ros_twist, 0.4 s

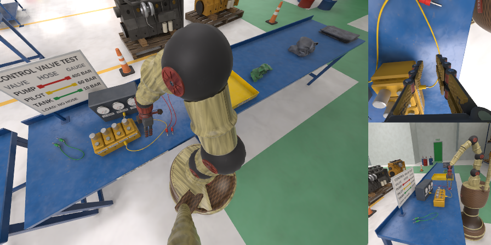R 418 48 120, 6 21 -98, -95 31 1, 30. Base. Camera 20 142 823, 33 -37 -87, -74 -67 0

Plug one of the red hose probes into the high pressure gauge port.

twist: {linear: {x: -0.023, y: -0.072, z: -0.002}, angular: {x: 0.03, y: -0.01, z: 0.72}}
gripper: {position: 0.030}
cmd_vel: {linear: {x: 0.000, y: 0.000}, angular: {z: 0.000}}
